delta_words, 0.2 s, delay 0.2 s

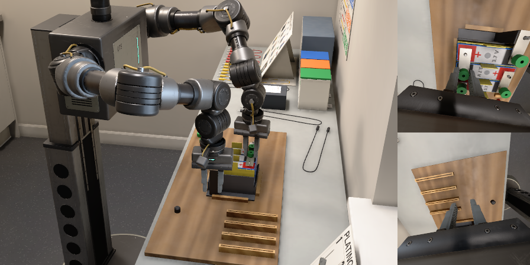R 33 821 1190, 0 100 0, -99 0 12, 31. L 169 867 1457, 0 100 0, -95 0 31, 22. Base. Camera 1009, 0 48 88, 100 1 0

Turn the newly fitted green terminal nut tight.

R right 0 L up 1 cw 1 open 15 B500500500
